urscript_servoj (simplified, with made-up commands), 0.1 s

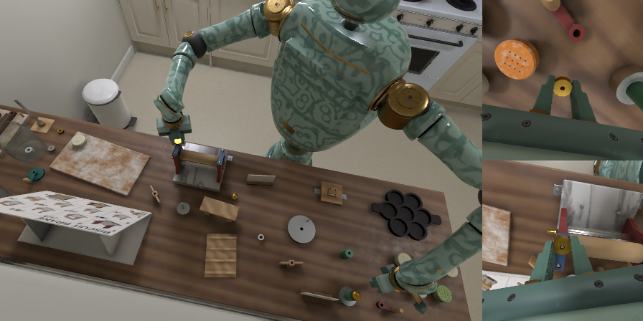R joints 62 38 -66 89 104 -115 -158, 492 -227 169, 1 0 -100, -88 48 -1, 24. L joints 72 91 -117 88 105 -49 74, 243 595 49, 0 0 -100, 90 -43 0, 24. Torso joints 470. Base. Camera 709 300 1014, -36 -33 -87, -76 64 8
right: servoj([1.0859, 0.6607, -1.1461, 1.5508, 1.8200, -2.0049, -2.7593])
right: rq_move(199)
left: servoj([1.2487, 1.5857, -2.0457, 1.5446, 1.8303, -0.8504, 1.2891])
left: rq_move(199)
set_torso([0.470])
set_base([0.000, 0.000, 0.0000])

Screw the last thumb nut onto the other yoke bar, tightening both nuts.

right: servoj([1.1084, 0.6724, -1.1852, 1.5601, 1.8271, -1.9777, -2.3664])
right: rq_move(222)
left: servoj([1.2487, 1.5879, -2.0457, 1.5462, 1.8298, -0.8496, 1.2882])
left: rq_move(254)
set_base([0.000, 0.000, 0.0001])
